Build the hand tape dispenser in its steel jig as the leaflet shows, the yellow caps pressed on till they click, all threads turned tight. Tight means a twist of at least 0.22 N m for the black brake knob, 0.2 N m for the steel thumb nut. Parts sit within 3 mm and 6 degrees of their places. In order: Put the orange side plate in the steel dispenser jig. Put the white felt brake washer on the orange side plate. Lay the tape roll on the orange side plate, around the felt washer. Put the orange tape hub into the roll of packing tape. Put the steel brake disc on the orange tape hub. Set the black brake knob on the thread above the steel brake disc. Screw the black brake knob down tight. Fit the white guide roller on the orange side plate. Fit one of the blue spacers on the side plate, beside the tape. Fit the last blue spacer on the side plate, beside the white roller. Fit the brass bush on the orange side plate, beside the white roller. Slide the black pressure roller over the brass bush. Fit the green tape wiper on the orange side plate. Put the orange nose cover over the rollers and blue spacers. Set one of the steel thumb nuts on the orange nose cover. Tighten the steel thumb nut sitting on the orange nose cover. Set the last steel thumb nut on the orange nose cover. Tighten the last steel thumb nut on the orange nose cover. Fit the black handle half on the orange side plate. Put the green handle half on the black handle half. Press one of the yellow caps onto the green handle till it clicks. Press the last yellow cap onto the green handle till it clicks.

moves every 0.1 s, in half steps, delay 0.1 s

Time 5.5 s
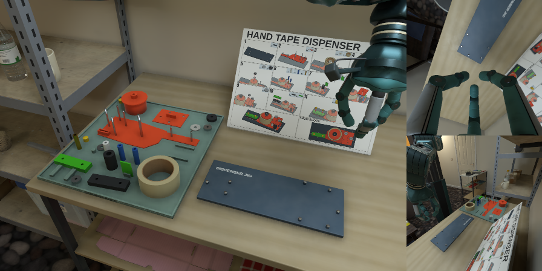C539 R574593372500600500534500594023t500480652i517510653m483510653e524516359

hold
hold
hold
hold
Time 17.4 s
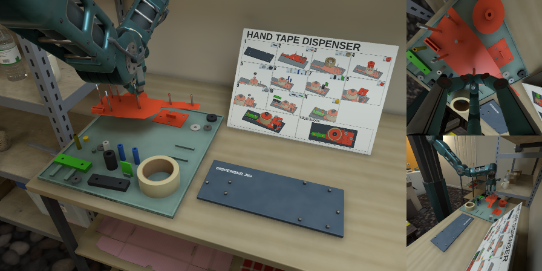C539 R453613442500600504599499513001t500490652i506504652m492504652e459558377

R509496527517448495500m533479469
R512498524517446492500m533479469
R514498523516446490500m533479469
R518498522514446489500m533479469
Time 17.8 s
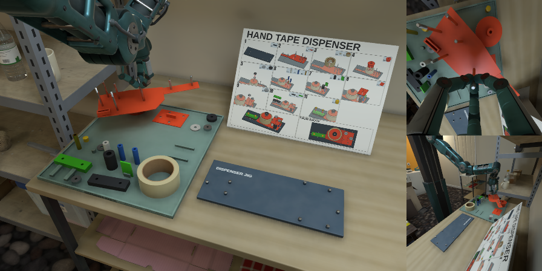C539 R455612448501599516587491549001t500490652i506504652m492504652e459553383

R522498520514446486500i467480469m533479469
R528498518510446485500i468480469m533479469
R532498516509446483500i468480469m533479469
R537498512505446482500i468480469m533479469
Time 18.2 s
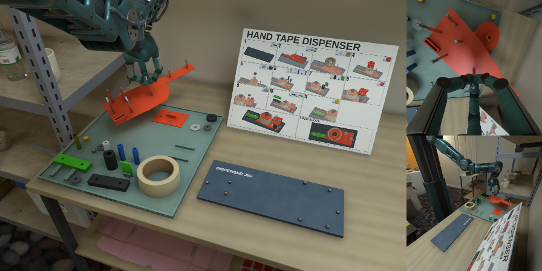C539 R460612453502597526560478577001t500490652i506504652m492504652e459548387

R541498508502446482500i468480469m533479469
R547498505500448480500i468480469m533478469
R554498501498448480500i468480469m533478469
R559498496496446479500i468480469m533478469
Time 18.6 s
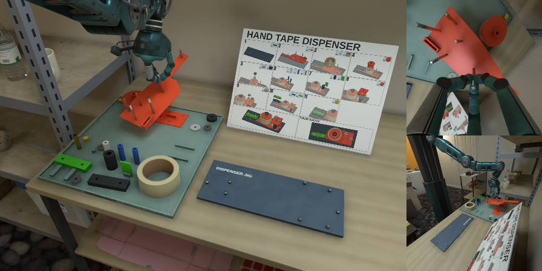C539 R470612455504596529517470594001t500490652i507504652m492504652e461542391

R562498490496446479500i468480469m533478469
R568500482495448480500i468480469m533478469
R575498475493448479500i468480469m533478469
R581498469489448480500i468480469m533478469
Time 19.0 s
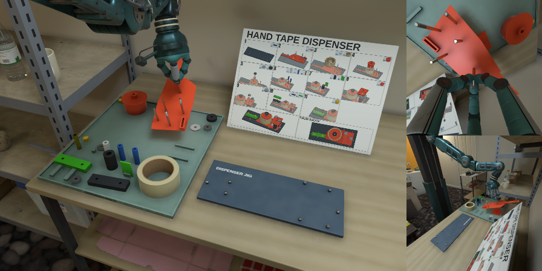C539 R482612453506596528480473594001t500490652i506504652m492504652e463543389

R586498459486448483500i468480469m533478469
R589498451482448487500i468480469m533478469
R589500442479450490500i468480469m533478469
R588498438476452495500i468480469m533478469
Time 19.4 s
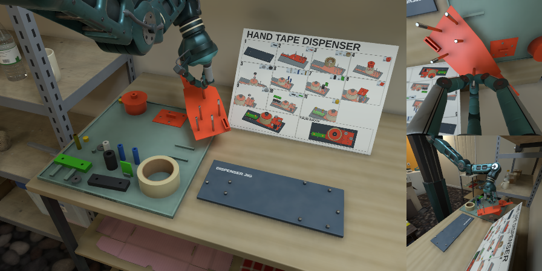C539 R501612445508597522443486581001t500490652i506504652m492504652e468550383

R583500431475456499500i468480469m533478469
R581498425479458501500i468480469m533478469
R575500419482460504500i468480469m533478469
R570498417487464504500i468480469m533478469
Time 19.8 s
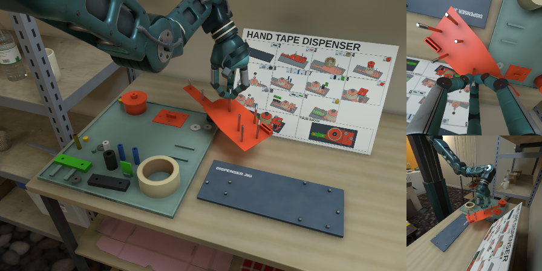C539 R519612430504600507419499558001t500490652i506504652m492504652e475555376

R565498412490466504500i468480469m533478469
R561498408494466503500i468480469m532478469
R556498405497468500500i468480469m532478469
R549500401499470499500i468480469m532478469
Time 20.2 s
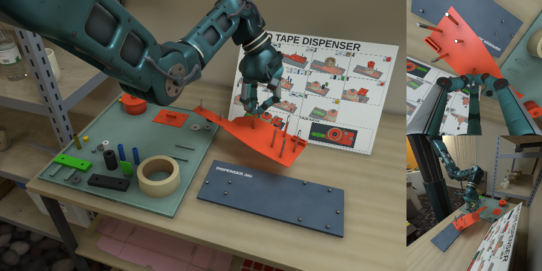C539 R533612411499600500407499535001t500490652i506504652m492504652e480563363

R542502399500472500500i468480469m532478469
R532512406500474500500i468480469m532478469
R524526416499478499500i468480469m532478469
R514542439499486499500i468480469m532478469
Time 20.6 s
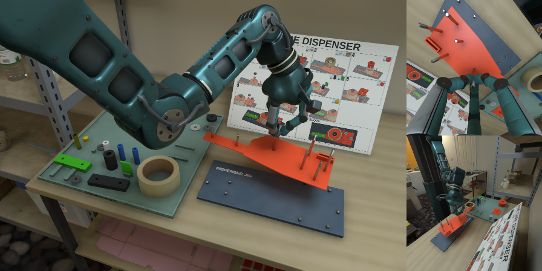C539 R542613390499600500401499515001t500490652i506504652m492504652e479571348

R505550465500492500500i468480469m532477469
R499546484i468480469m532477469
R499536496i468480469m532477469
R500520500i468480469m532477469
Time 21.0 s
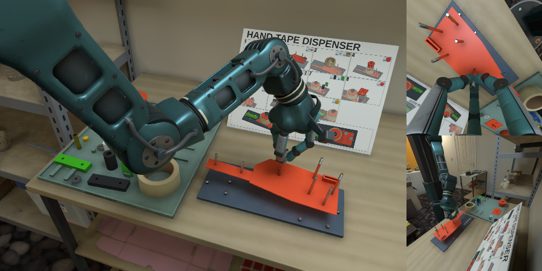C539 R544623381499600500400499508001t500490652i506504652m492504652e477575341

R500510500i468480469m532477469
Ri468480469m532477469
Ri468480469m532477469
Ri468480469m532477469
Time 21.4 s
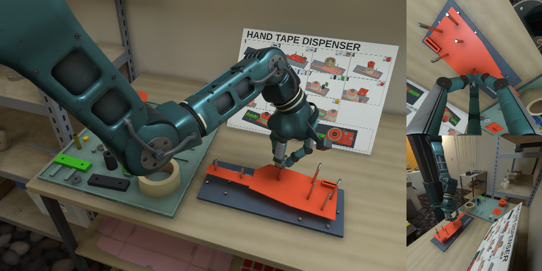C539 R544626381499600500400499508001t500490652i506504652m492504652e476575341

Ri468480469m532477469
R500498500499500499500i468480469m532477469
Ri468480469m532477469
Rt499528480i468480469m532477469
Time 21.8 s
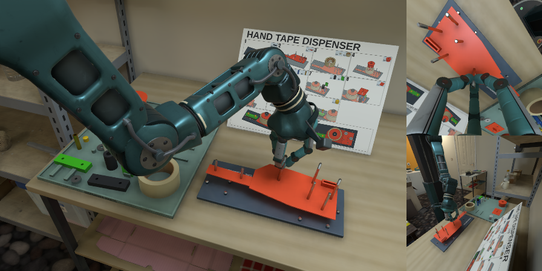C539 R544626381500600500400500508001t500490652i506504652m492504652e476575341

Rt499528480i468480469m532477469
R499502501497500494500t499528480i468480469m532477469
R497506500493498490500t499528480i468480469m532477469
R496510501493498493500t499528480i468480469m532477469
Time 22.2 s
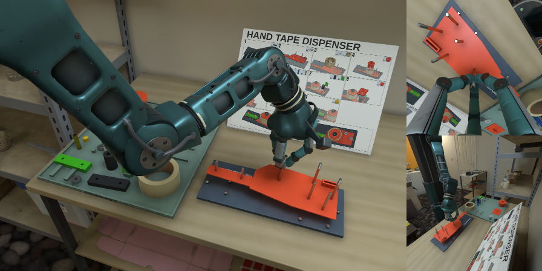C539 R544626381501600499400501508001t500490651i506504652m492504652e476575341

R497510500496498496500t499528480i468480469m532477469
R500510500t499528480i468480469m532477469
R500512500499500499500t499528480i468480469m532477469
R500510500499500499500t499528480i468480469m532477469
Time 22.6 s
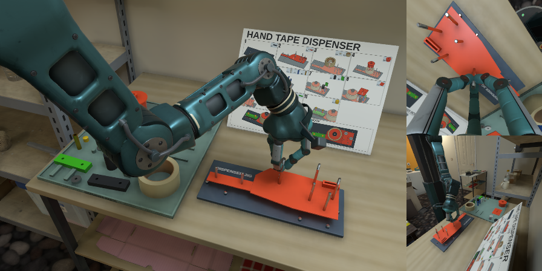C539 R544629381505600496400506506001t500490651i506504652m492504652e474575341

R499508501t499528480i468480469m532477469
R500510500t499528480i468480469m532477469
R500510500t499528480i468480469m532477469
R500510500t499528480i468480469m532477469
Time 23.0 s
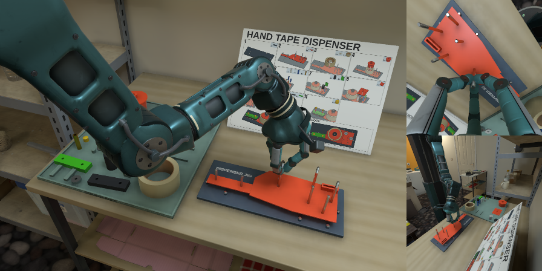C539 R544631381506600495400506506001t500490651i506504652m492504652e474575341

R500510500t499528480i468480469m532477469
R500510500t499529480i468480469m532477469
R500510500t499529480i468480469m532477469
R499512499t499529480i469480470m532477469
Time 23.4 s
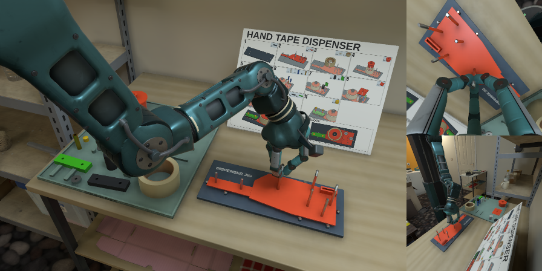C539 R544634381506600495400506506001t500490651i506504652m492504652e474575341

R497510497t499528481i469480470m532477469
R496508496t499528480i469480470m532477468
Rt499528480i469480470m532477468
Ri470480471m532476469
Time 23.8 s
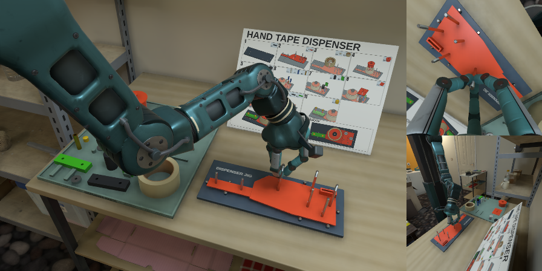C539 R544634382506600496400507506001t500490652i506503651m492504652e474575341

Ri470480471m532476469
R500498500500500500500i470480471m532476469
Rt499528480i470480471m532476468
Ri469480471m532476469
Rt499529480i469480471m532476469
Rt499529480i469480471m532476469
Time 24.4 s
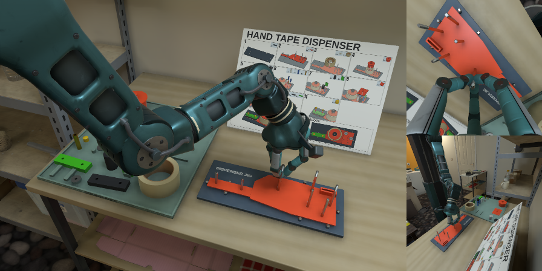C539 R544635382506600496400506506001t500490651i506504652m492504652e474575341

Rt499529480i469480471m532476469
R500500500t500515492i483489488m518486487
Rt500499500i499500500m501500500
Ri501500500m499500500
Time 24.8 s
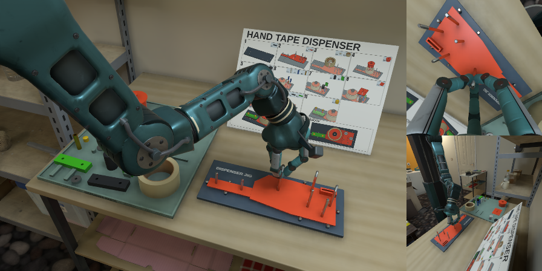C539 R544635382506600496400506506001t500490652i507504652m492505652e474575341

Rt500499499i501500499m499501499
Rt500499499i501500499m499501499
Rt500498499i501501499m498501499
Rt500491500i508505499m492504500
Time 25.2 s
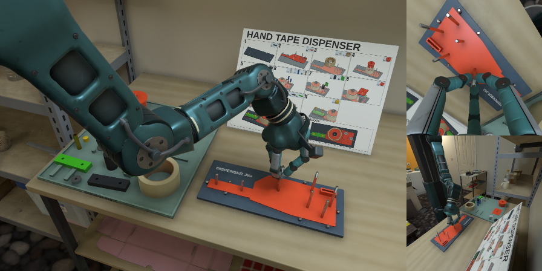C539 R545635382506600496400507506007t500487652i510506653m490506652e474575341

Rt500493501i509505499
Ri508505500
Ri503502501
R499496499
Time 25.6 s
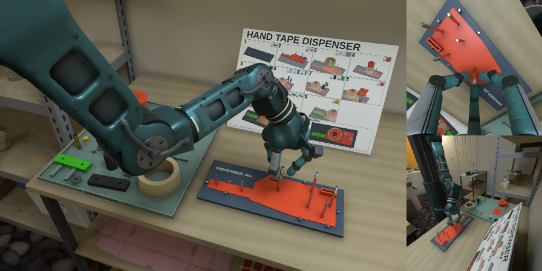C539 R545634382506600496400507506023t500480652i518510652m483510652e474575341

R496488496
R496482496
R497480497
R499484499
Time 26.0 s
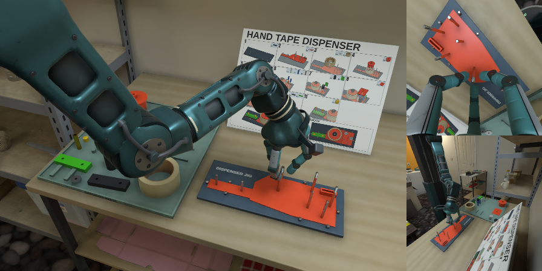C539 R544632382506600496400507506024t500480652i518510652m483510652e474576341

R500492500
hold
hold
Rt500497501i503502501m497502501
Rt500481505i516509505m484509505
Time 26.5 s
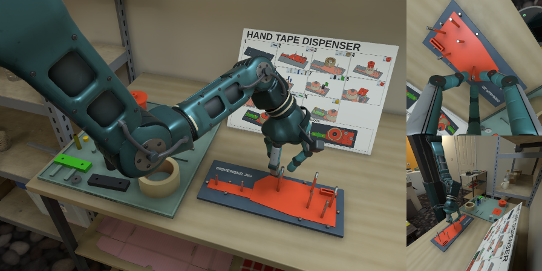C539 R544630381506600496400507506024t500480652i518510652m483510652e474576341

Rt500459505i536521505m464521505
Rt500445500i547527500m452527500
Rt500455495i541524495m459524495
Rt500474494
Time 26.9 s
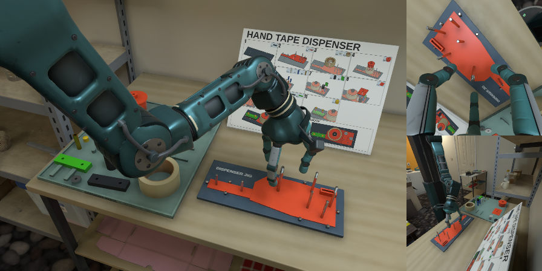C539 R544630381506600496400507506114t500433657i556532658m444532658e474576341

Rt500490497
hold
hold
hold
